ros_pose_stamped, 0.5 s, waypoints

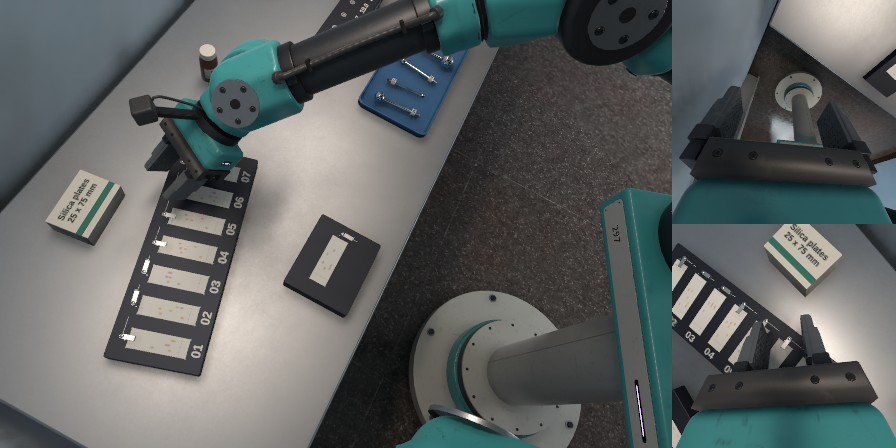R 886 -98 56, 54 47 -70, 65 -76 0, 40. L 646 290 223, 0 0 -100, 0 -100 0, 94. Camera 733 197 678, -12 -39 -91, -98 -10 17
right_pose: {position: {x: 0.8857, y: -0.0980, z: 0.0562}, orientation: {x: -0.864, y: -0.322, z: -0.363, w: 0.134}}
right_gripper: {position: 0.0398}
left_pose: {position: {x: 0.6462, y: 0.2900, z: 0.2235}, orientation: {x: 1.000, y: 0.000, z: 0.000, w: 0.000}}
left_gripper: {position: 0.0940}

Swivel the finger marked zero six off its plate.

right_pose: {position: {x: 0.8836, y: -0.1061, z: 0.0502}, orientation: {x: -0.865, y: -0.322, z: -0.362, w: 0.135}}
left_pose: {position: {x: 0.6462, y: 0.2900, z: 0.2233}, orientation: {x: 1.000, y: 0.000, z: 0.000, w: 0.000}}
